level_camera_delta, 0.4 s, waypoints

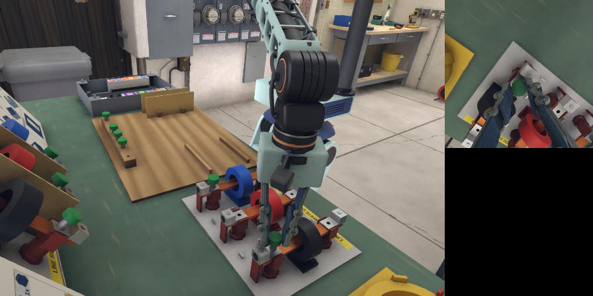R 115 385 395, 0 100 0, -100 0 8, 25. Base. Camera 491, 3 48 87, 100 -5 0

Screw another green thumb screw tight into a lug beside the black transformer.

R500503500500572500475 B500500500
